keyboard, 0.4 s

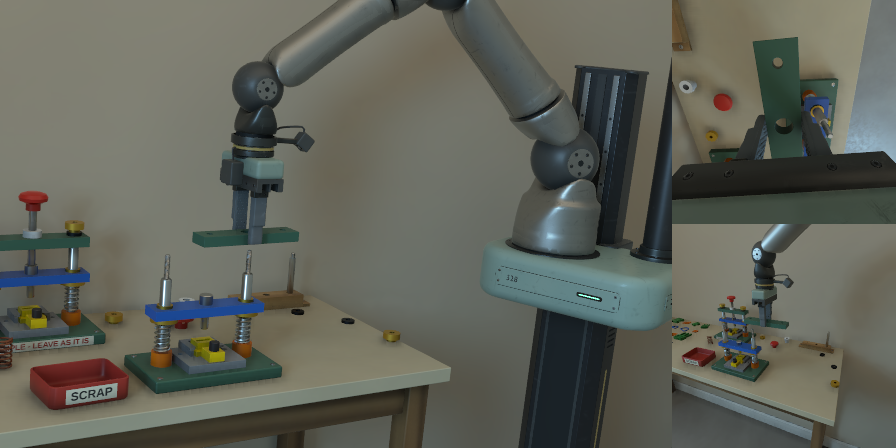R -109 312 1460, 0 100 0, 59 0 -81, 37. Base. Camera 1304, 2 19 98, 100 -9 0

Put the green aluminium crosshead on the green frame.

> a32 r17 s69 e2 x10
